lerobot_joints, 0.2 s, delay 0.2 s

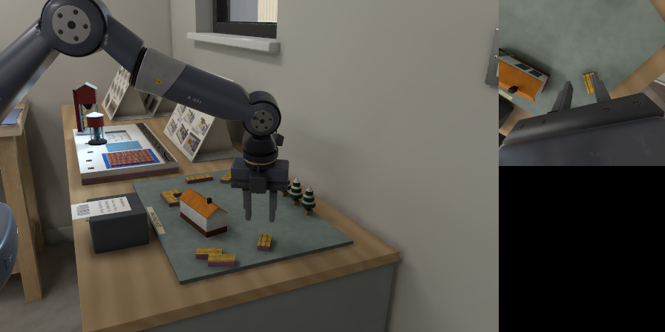R joints 16 59 53 9 66 102, 653 -134 69, 8 13 -99, 86 -52 0, 39. Torso joints 512. Base. Camera 317 -851 452, 37 87 -33, 92 -39 1
{"j1.pos": 15.8, "j2.pos": 58.6, "j3.pos": 53.0, "j4.pos": 9.2, "j5.pos": 66.2, "j6.pos": 101.7, "grip.pos": 35, "t1.pos": 511.7, "forward.pos": 0.0, "left.pos": 0.0, "turn_left.pos": 0.0}

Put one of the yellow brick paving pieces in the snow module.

{"j1.pos": 18.3, "j2.pos": 60.6, "j3.pos": 51.5, "j4.pos": 9.5, "j5.pos": 65.7, "j6.pos": 99.6, "grip.pos": 35, "t1.pos": 511.7, "forward.pos": 0.1, "left.pos": 0.1, "turn_left.pos": 0.0}
